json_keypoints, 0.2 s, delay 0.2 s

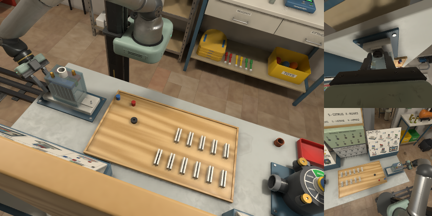R -227 -455 55, 66 -18 -73, 27 96 0, 36. Base. Camera 296 -895 757, -7 59 -81, 95 28 13
{"arm": {"points": [-305.3, -433.3, 142.6, -233.9, -482.3, 55.0, -219.1, -428.6, 54.8]}, "base": [0.0, 0.0, 0.000]}

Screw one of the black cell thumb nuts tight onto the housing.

{"arm": {"points": [-292.9, -502.4, 143.1, -209.6, -478.6, 55.4, -241.7, -433.0, 55.1]}, "base": [0.1, 0.0, 0.000]}
